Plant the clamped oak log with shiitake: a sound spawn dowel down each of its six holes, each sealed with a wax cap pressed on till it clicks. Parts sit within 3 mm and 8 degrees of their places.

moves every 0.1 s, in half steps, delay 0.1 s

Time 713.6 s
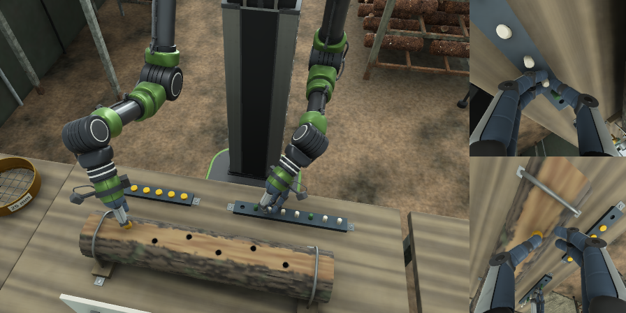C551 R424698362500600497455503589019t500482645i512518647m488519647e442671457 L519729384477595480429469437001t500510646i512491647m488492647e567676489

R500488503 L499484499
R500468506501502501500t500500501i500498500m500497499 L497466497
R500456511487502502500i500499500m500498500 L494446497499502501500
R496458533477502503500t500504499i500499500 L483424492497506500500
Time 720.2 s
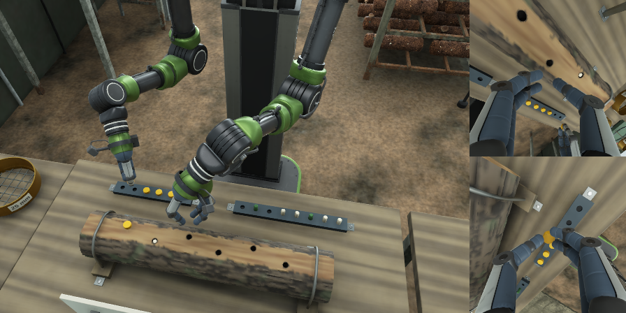C551 R422704393500596471459527587010t500485646i512512646m488513647e456679497 L476694360478596480414471457015t500517646i512484647m488484647e545674444

R544440420487492502500t500504498i500498499 L630522558496484510500
R546448414494492500500 L629526557500484506500
R548456410499494501500 L626530557504486504500
R550462407500494503500 L624536555504486504500
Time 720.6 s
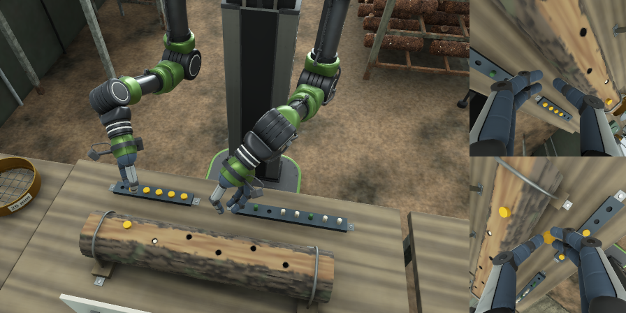C551 R429696379501595468455529584010t500485645i512512646m488513647e451679487 L495697368476594478419468450015t500517646i512484647m488484647e558679463

R552470406501494501500 L623544554504484504500
R553476404504494501500 L620550554504484501500
R552484403514492503500 L616560553504484501500
R552492403523492502500 L606570549504486501500
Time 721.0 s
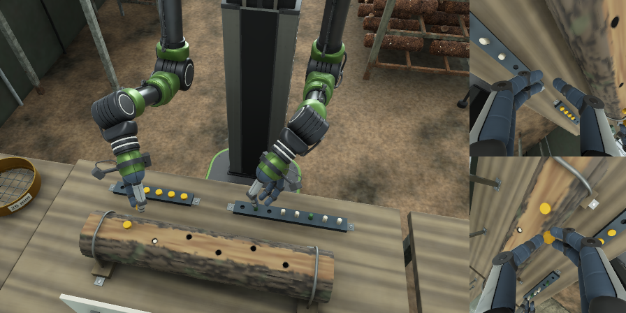C551 R439691360500596473451524584010t500485645i512512646m488513647e448676470 L519708378476594478426467441015t500517646i512484647m488484647e565678481

R545502413531494502500 L587576539504486501500
R538510426533496501500 L563574530504488498500
R527516449533496501500 L539562518
R516518469530496501500 L520548511501494499500
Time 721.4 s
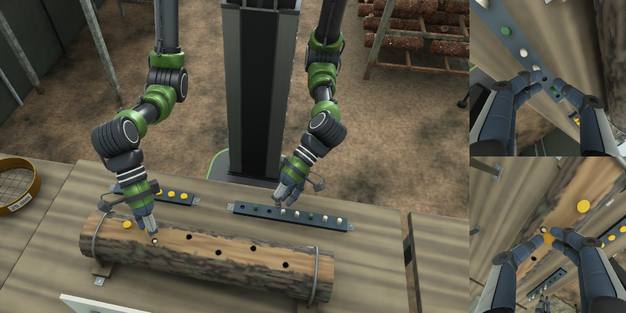C551 R445694348500600493448506585010t500485645i512512646m488513647e447668450 L529720382477595479430469436015t500517646i512484647m488484647e564676492

R507516487521498501500 L507530507
R503510497 L503518506
hold
Rm500496498
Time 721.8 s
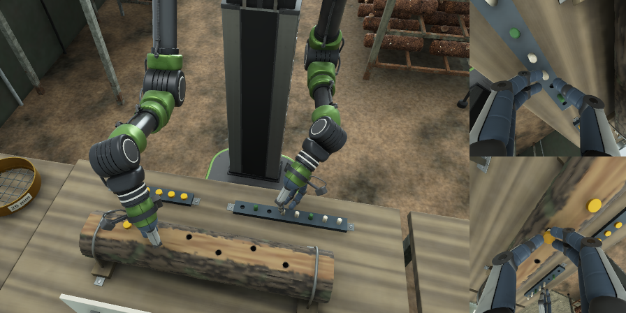C551 R446696347500600500448500585010t500485645i512512646m488513647e447665444 L530723383477595479431469435015t500517646i512484647m488484647e564676493

hold
hold
hold
hold
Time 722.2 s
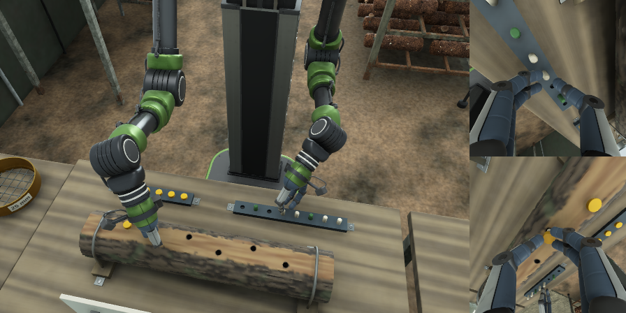C551 R446696347500600500448500585010t500485645i512512646m488513646e447665444 L530723383477595479431469435015t500517646i512484647m488484647e564676493

R497498503 L499500501
hold
hold
L499498501
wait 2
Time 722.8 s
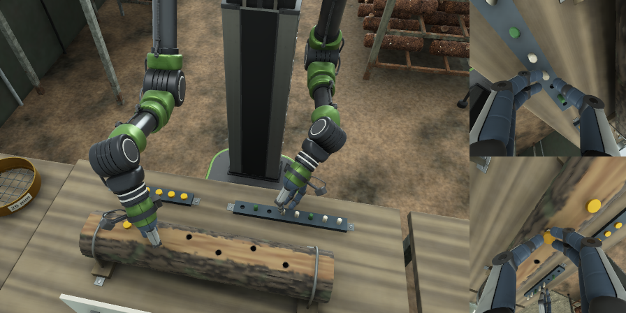C551 R445696347500600500448500585010t500485645i512512646m488513646e447665444 L530723383477595479431469435015t500517646i512484647m488484647e564676493

R501508501 L499510499
R501514501t500503499i500498500m500497499 L496520496501498501500
R501520501 L493526496
R500518503 L493522496
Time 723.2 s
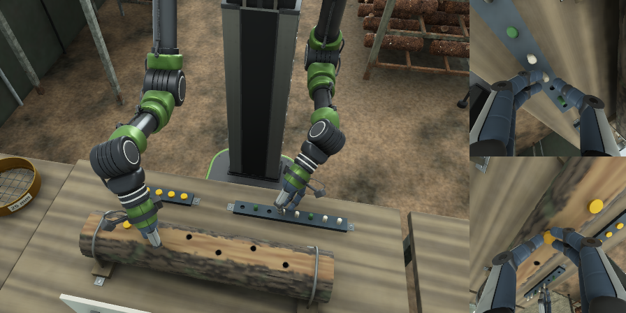C551 R446698347500600500448500585010t500485645i512513647m488513646e447665444 L529727382477595479431469434015t500517646i512484647m488484647e564676492

R500514503t500502499 L496518499
R500508503m500498499 L497510500
Ri500499499
hold
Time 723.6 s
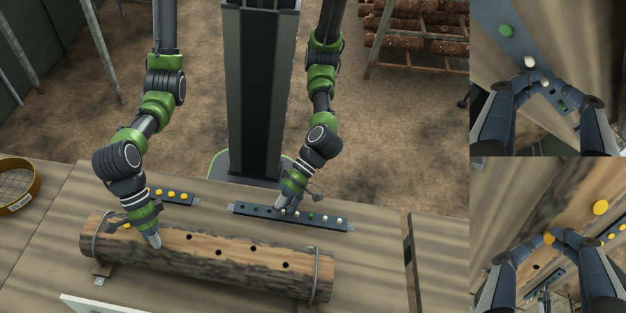C551 R446700347500600500448500585011t500485645i512512646m488513646e447666445 L528729382477595479431469434015t500517646i512484647m488484647e564676491

Ri500499500
R499502501 L500500500
Rm500498500
Rt500502500
Rt500501500i500499500m500499500
Rt500499500i500501500m500501500
Rt500498500i500503500m500502500
Rt500497500i500504500m500503500
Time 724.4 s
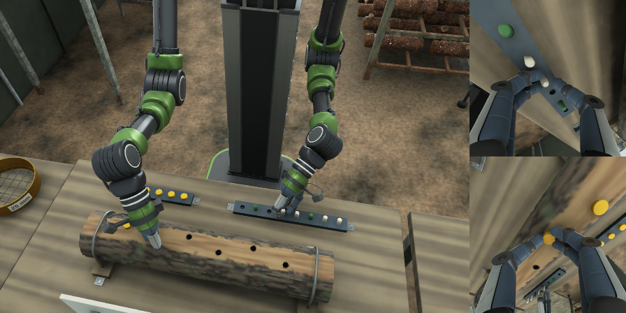C551 R445700347500600500448500585012t500484645i512513647m488514646e447666445 L528729382477595479431469434015t500517646i512484647m488484647e564676491

hold
Ri500503500m500502500
Rt500499500i500503500m500502500
R501494501 Lt500495500i500504500m500504500
R501482501t500499500 Li500505500m500505500
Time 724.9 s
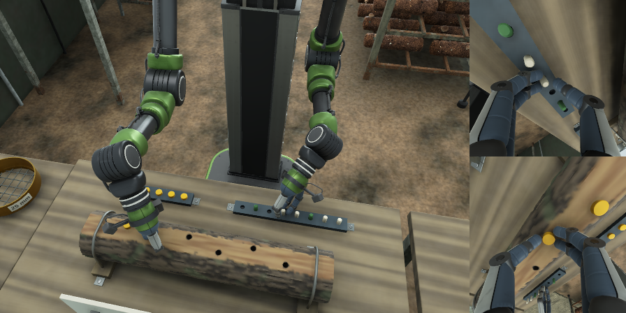C551 R445700347500600500448500585019t500481645i512518647m488518646e447666445 L528729382477595479431469434014t500516646i512485647m488485647e564676491

R499468504 Lt500495500i500505500m500505500
R489472520 Lt500495500i500505500m500505500
R480486536 Lt500495500i500505500m500505500
R481504534 Lt500499500i500505500m500506500
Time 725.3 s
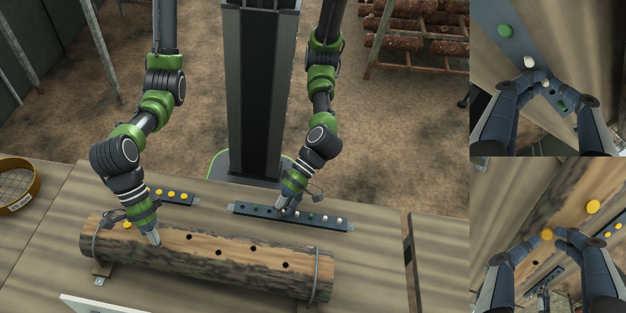C551 R444696349500600500448500585020t500481645i512519647m488518646e447666446 L528729382477595479431469434003t500510646i512490647m488490647e564676491

R488514521 Li500506500m500506500
R496526510 Lt500496498i500502498m500503498
R499530504 Li500502498
R497534506
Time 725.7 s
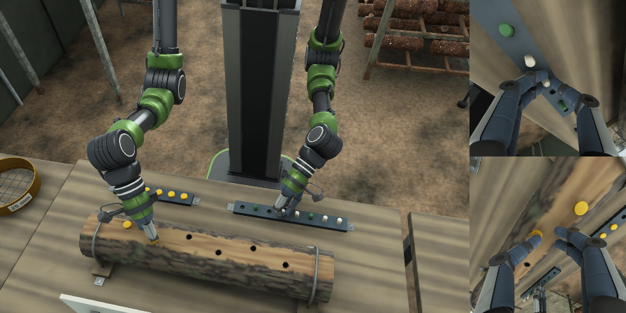C551 R443698352500600498448502585018t500483644i512519647m488518646e446668449 L529729382477595479431469434001t500510646i512491647m488492647e564676491

R496538507t500497502
R496538507t500496503
Rt500495504
hold
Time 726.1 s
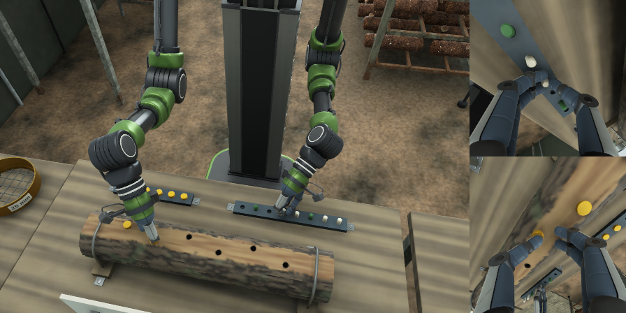C551 R443699351501600497447503585017t500484643i512519647m488518646e446668449 L529729382477595479431469434001t500509645i512491646m488492646e564676491

Rt500493504
hold
Rt500492505
Rt500491505
L497500497
R496534507509500503500t500490504
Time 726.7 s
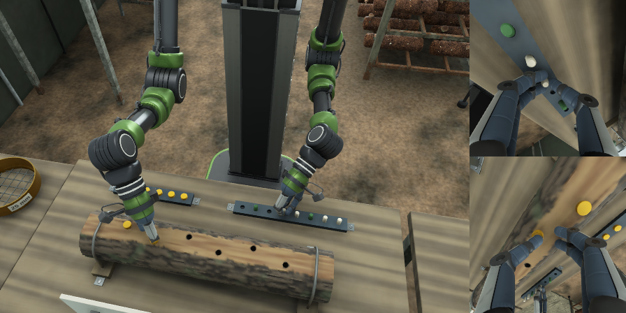C551 R443698352501600497447504585018t500483645i512519647m488518646e446668449 L529729382477595479431469434001t500509645i512491646m488492646e564676491

Rt500490504 L496502496
Rt500489504
hold
Rt500489504
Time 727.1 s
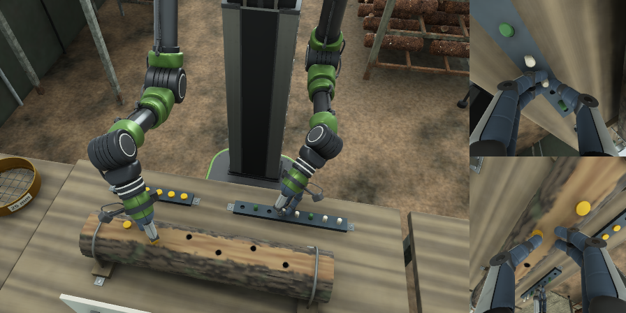C551 R443698352501600497447503585018t500483645i512519647m488518646e446668449 L529729382477595479431469434001t500509645i512491646m488492646e564676490

Rt500488504
R494538506
R494544506
R494548506t500488505
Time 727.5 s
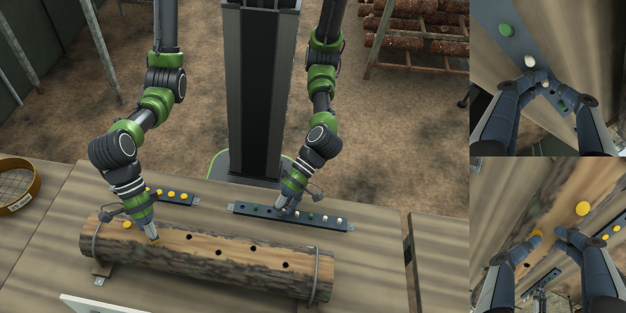C551 R443698352501600497447503585019t500482645i512519647m488518646e446668449 L529729382477595479431469434001t500509645i512491646m488492646e564676490

Rt500488505 L497500497
R494546506t500487505
hold
hold
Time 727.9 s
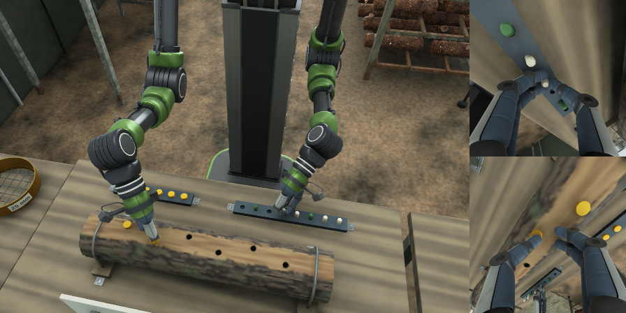C551 R443698352501600496447504585019t500482645i512519647m488518646e446668450 L529728382477595479431469434001t500509645i512491646m488492646e564676490

R497510503 L498490496
R497478503507500504500t500494503i500499500 L497476497
R496462510497502503500t500502500i500497500m500498500 L494456494499504499500
R492454526483504500500t500504498i500498500m500499500 L490436493497506497500
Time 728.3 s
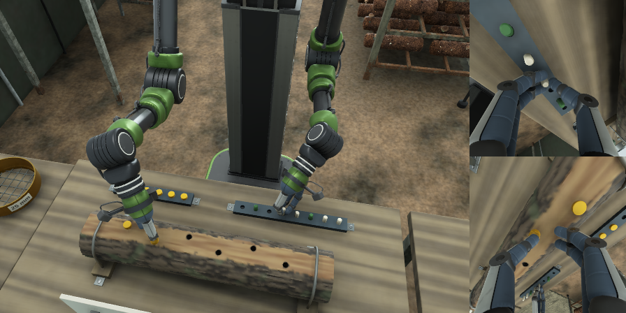C551 R442696352501600497447503585023t500477648i512518647m488518646e446668449 L528725381477595479431469435001t500509645i512491646m488492646e564676490

R483466561475506501500t500505498i500499500 L476412491496510496500
R475480590470506499500 L459396485494512497500
R470500604469506498500 L437394473494514497500
R467514604470506496500 L420404459494514497500
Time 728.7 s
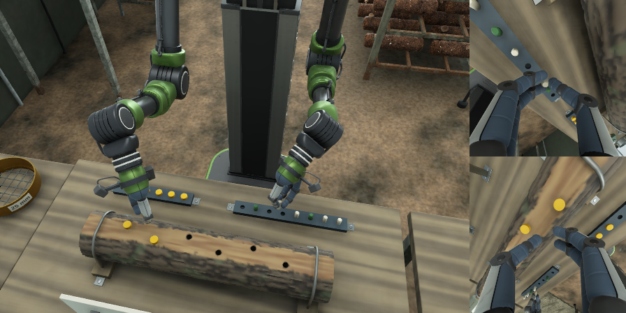C551 R438692367501598478451520585018t500482646i512517647m488517646e447675467 L520707378478595477425468441001t500509645i512491646m488492646e565677484

R468528600474508498500 L407420450496514496500
R468536597480508498500 L397432446497516497500
R471544594489508497500 L393442444497516497500
R472548593497506497500 L388450443496516499500
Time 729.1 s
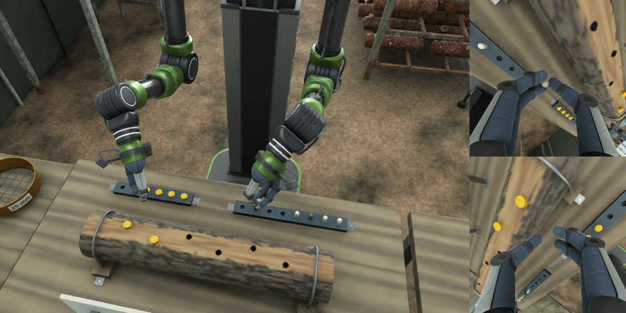C551 R432698383501595467455530584018t500482646i512517647m488517646e453679490 L502695368478595478420469449001t500509645i512491646m488492646e560679466

R474556588501506499500 L386460443497514497500
R473564583507506498500 L384470442500514494500
R476574571516508498500 L381478439505514489500
R480580561525508499500 L383488437514516483500
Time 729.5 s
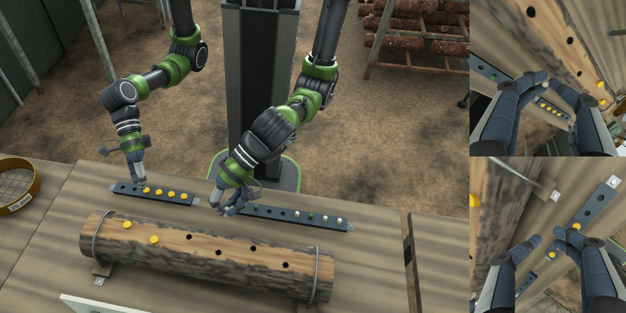C551 R428708396501596471459527587018t500482646i512517647m488517646e459678502 L484690359480596479415472455001t500509645i512491646m488492646e549675447

R485578544533506501500 L394498443518514481500
R491570530534504502500 L413508452519512480500
R495554514534504502500 L437516467521508481500
R499538507533504501500 L460518481521506481500
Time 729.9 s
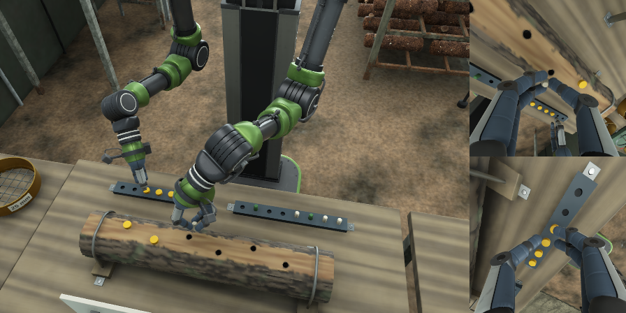C551 R426722402500600492462507592018t500482646i512517647m488517646e458678501 L466692350492600494409491460001t500509645i512491646m488492646e534666429

R501522501523502502500 L480516492514504488500
R503512503 L494510497
L501506501
hold
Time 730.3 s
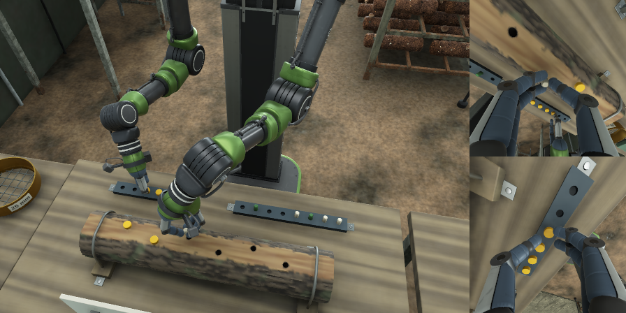C551 R426724403500600500462500593018t500482646i512517647m488517646e456679497 L465694349496600499408496461001t500509645i512491646m488492646e531662425

hold
L501498501500500500500
hold
hold
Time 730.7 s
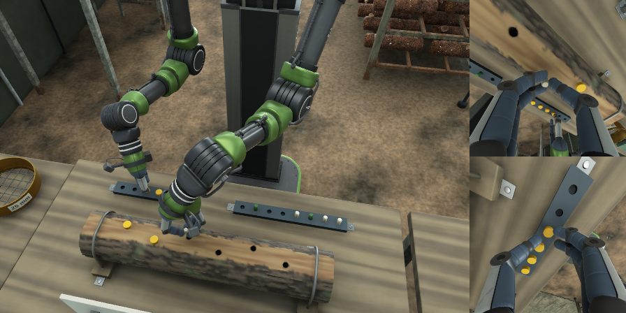C551 R426724403500600500462500593018t500482646i512517647m488517646e456679497 L465694349496600499408496461001t500509645i512491646m488492646e531662425

hold
R503498500 L503498503
L506498506
hold
hold
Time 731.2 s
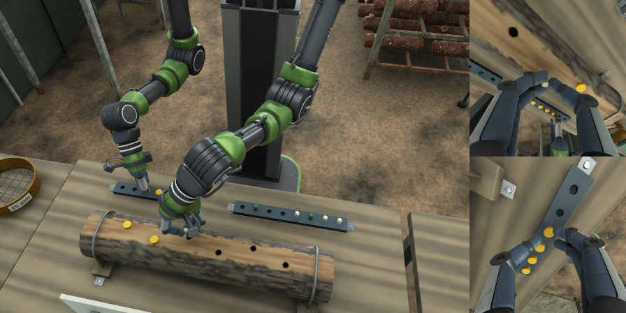C551 R426724402500600500462500593018t500482646i512517647m488517646e456679497 L465694349496600499408496461001t500509645i512491646m488492646e531662425

hold
R503510503 L504506501495500511500
R503522503 L506514503491502521500
R503528503500500497500 L507520504492500520500
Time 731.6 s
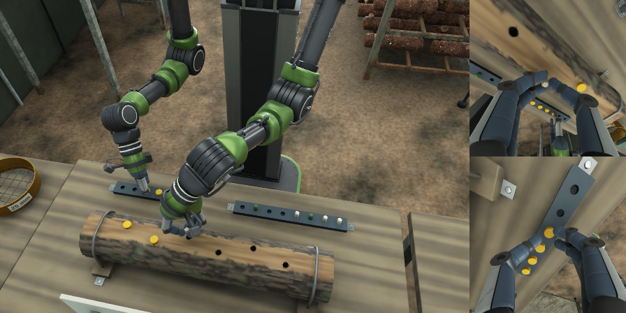C551 R426726402500600500462500593018t500482646i512517647m488517646e456679497 L465695349491600496408490462001t500509645i512491646m488492646e533664427

R501524501 L506520503495500511500
R501518501 L503518503
R500512500 L501516501
hold
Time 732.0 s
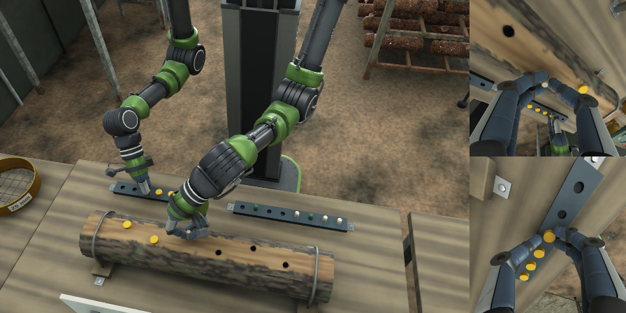C551 R426730402501600500462500593017t500482646i512517647m488517646e456679497 L466699349486599494409485462000t500509645i512491646m488492646e536666430

L501504501
hold
hold
hold
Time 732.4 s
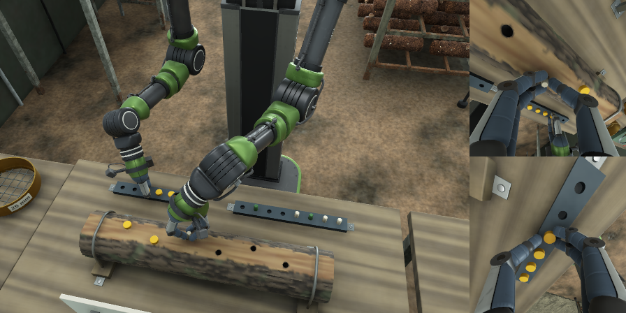C551 R426730402501600500462500593017t500482646i512517647m488517646e456679497 L466699349486599494409485462000t500509645i512491646m488492646e536666430

Rt500506500i500495500m500496500 Lt500499500i500501500m500501500
Lt500502500i500498500m500497500
Rt500506500i500495500m500496500 Lt500507500i500494500m500494500
Rt500502499i500499499m500499500 Lt500508500i500494500m500493500
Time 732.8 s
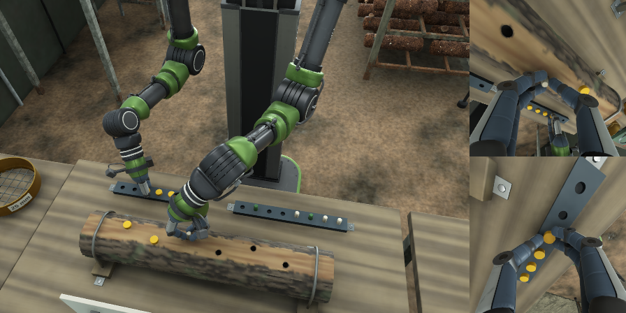C551 R426730402501600500462501593012t500485646i512514647m488515647e456679497 L466699349486599494409485462005t500511645i512489647m488489646e536666430

R502502504t500505498i500497499m500498499 Li500494500m500494500
Ri500496498m500497498 Li500497500
Rt500505498m500496499 Lt500501500m500499500
hold
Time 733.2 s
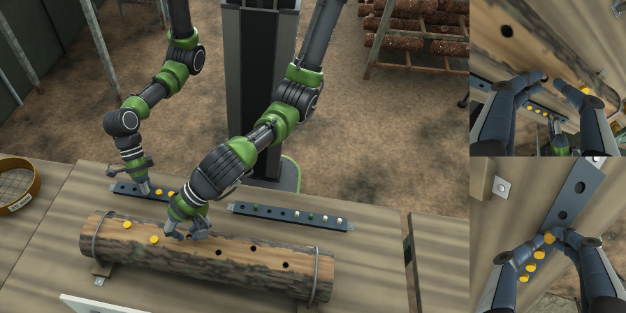C551 R426730402501600500462501593010t500486645i512513646m488514646e456679497 L466699349486599494409485462016t500517646i512484647m488484646e536666430

R501494501 L501494501
R501482501 L500484503
R501466501494500500500 L510472507497498503500
R503450500484498499500 L526464514493496504500
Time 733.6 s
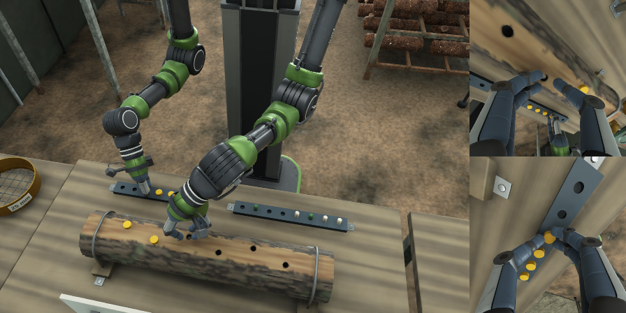C551 R426727402501600498462502593010t500486645i512513646m488514647e456679497 L466696350485599493409484461016t500517646i512484647m488484646e536666430

R510434496474496498500 L553466526487492507500
R518416484470492496500 L581474539485488507500
R528406471470490496500 L606488549483486509500
R539406457470490496500 L616498553485484510500
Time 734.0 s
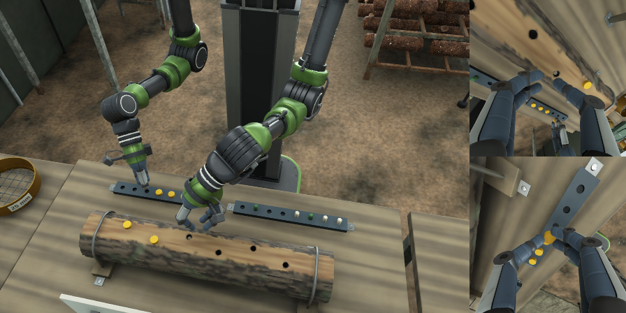C551 R429714400503599483459516590010t500486645i512513646m488514647e458678501 L478692355482597485412477458016t500517646i512484647m488484646e544673440

R547416445472490498500 L616508553487484510500
R554426435476490499500 L616514553490484507500
R558436428483490500500 L614520551494486506500
R561444422490490502500 L613526553499486504500
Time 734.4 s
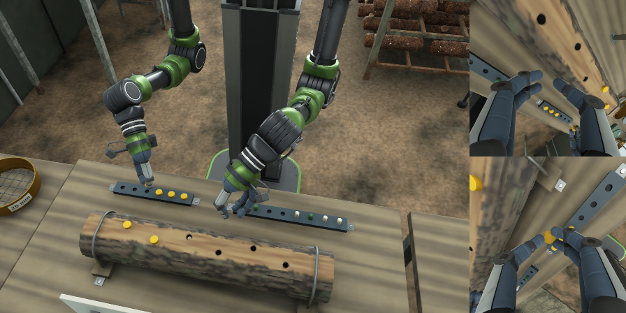C551 R439699386505595469453530583010t500486645i512513646m488514647e455679497 L501695364478595476419469451016t500517646i512484647m488484646e557678459

R563452419496490502500 L611530551502486504500
R566460417499490501500 L610536550503486503500
R569466416500490503500 L609542549503486503500
R569474414503492503500 L606548549503486503500
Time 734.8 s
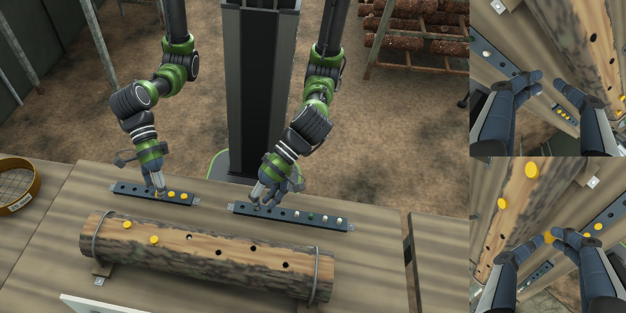C551 R448693373505595469448529580010t500486645i512513646m488514647e452678484 L518700372478594476423468444016t500517646i512484647m488484646e563679475

R570480412509492505500 L600558546506486503500
R570488409517490505500 L594568543506486503500
R566498414527490507500 L580574538506486503500
R558508425531492505500t500504499m500495498 L561574528506488503500
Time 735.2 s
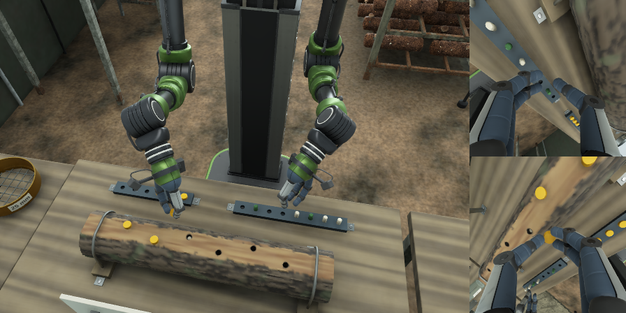C551 R462692356503598481442518580010t500486645i512513646m488514647e452674463 L536713379478595477430468436016t500517646i512484647m488484646e562677488

R544514442533494506500 L540566519504490501500
R530518463531496505500 L523552511504494501500
R517516480526496505500 L510536507503496500500
R507512493 L503520506
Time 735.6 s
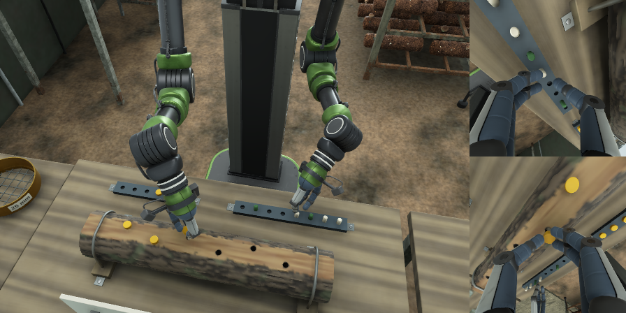C551 R467695349500600499440501580010t500486646i512513646m488514646e454667447 L540722381478595478433469433016t500517646i512484647m488484646e560676491

R500506500 L500510503
hold
R500500503500500500500 L499500501
hold
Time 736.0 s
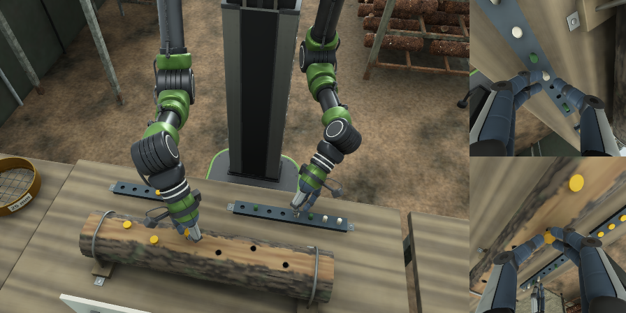C551 R467696349500600500440500580010t500486646i512513646m488514646e454666446 L540723381478595478433469433016t500517646i512484647m488484646e560676492

hold
R499498501
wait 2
R497498503
R497498503 L497498503
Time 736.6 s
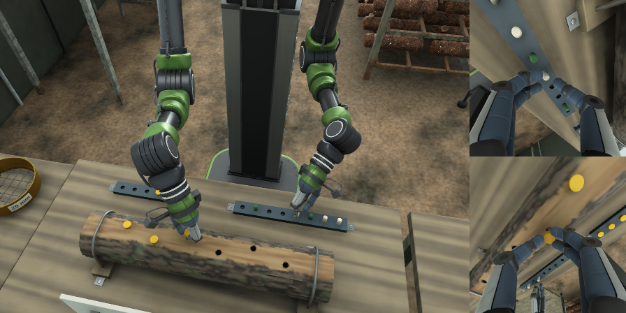C551 R467696349500600500440500580010t500486646i512513646m488514646e454666446 L540723381478595478433469433016t500517646i512484647m488484646e560676492

R497498503
hold
hold
hold
R500506503i500498500m500497499 L499512499500498500500
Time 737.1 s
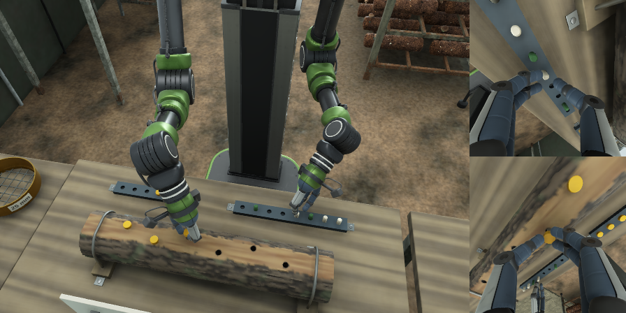C551 R466696349500600500440500580010t500486646i512513646m488514646e454666446 L540723381478595478433469433016t500517646i512484647m488484646e560676492

R500514503t500504499 L494522497
R500520503t500503499 L493528496
R500518503m500498499 L493524496
R500514503 L496516496
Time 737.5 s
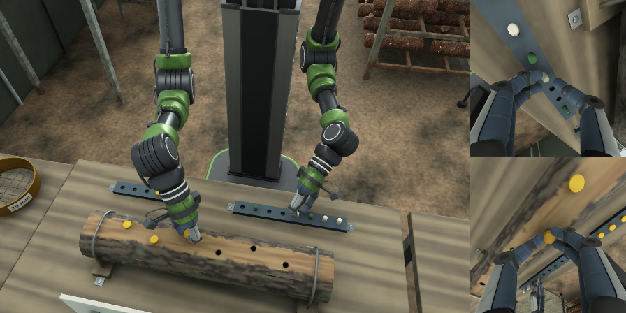C551 R466698349500600500440500580010t500486646i512513647m488514646e454667446 L539727380478595478433469432016t500517646i512484647m488484646e561676491

R499510501i500498499 L499510499
hold
hold
L499498501
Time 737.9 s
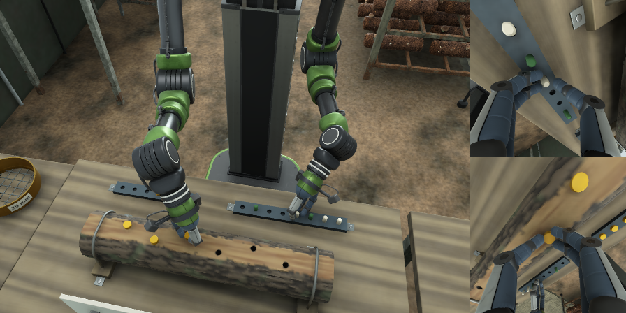C551 R466700349500600500440500580010t500486646i512513647m488514646e454667447 L538729380478595478433469432016t500517646i512484647m488484646e561676490

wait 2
Rt500501500i500499500m500499500
Rt500501500i500500501m500500501
Rt500498500i500502500m500502500
Rt500497500i500503500m500503500
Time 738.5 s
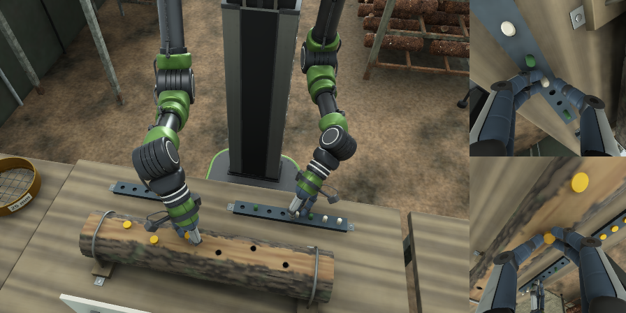C551 R466700349500600500440500580013t500484646i512514647m488515647e454667447 L538729380478595478433469432016t500517646i512484647m488484646e561676490

Rt500496499i500504499m500504499
Rt500496500i500504500m500504500
Rt500497500m500501500
hold
R501490501i500501500 Lt500495500i500505500m500504500
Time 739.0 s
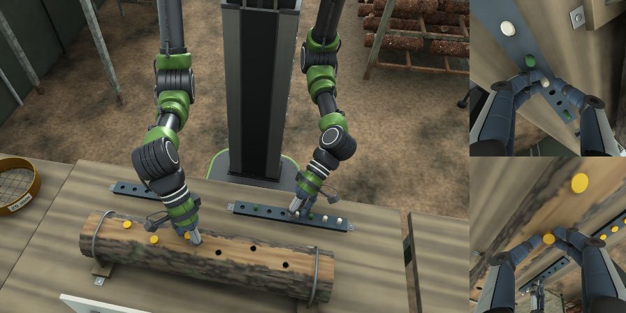C551 R466700349500600500440500580021t500480646i512518647m488519646e454667447 L538729380478595478433469432016t500517646i512484647m488484646e561676490

R501474501
R493468513 Lt500495500i500505500m500504500
R479478530 Lt500495500i500505500m500504500
R474496536 Lt500495500i500505500m500504500
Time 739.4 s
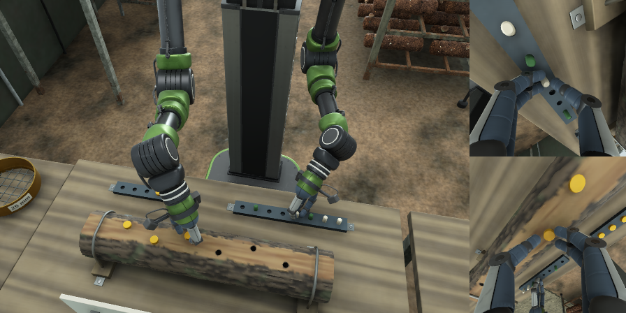C551 R465696351500600500440500580021t500480646i512519647m488518646e454667447 L538729380478595478433469432005t500512646i512489647m488488646e561676490

R481510526 Lt500497500i500505500m500504500
R490520513 Lt500501500i500506500m500505500
R497528506 Lt500497498i500502499m500502499
R499528504 Lt500495498m500501499
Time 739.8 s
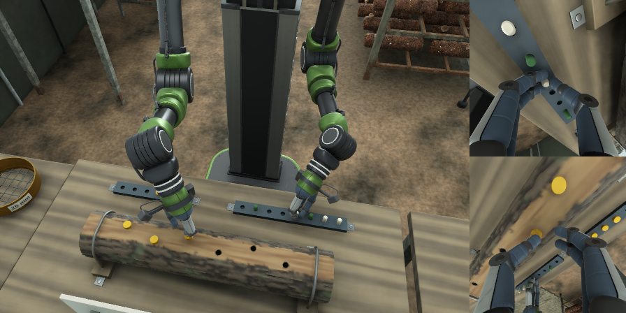C551 R463698354500600500440500580021t500480646i512519647m488518646e453669450 L538729380478595478433469432002t500511646i512493648m488491647e561676490

R497532506 Lt500495499
R496534507 Li500502499
Lt500498499m500502499
Rt500497502
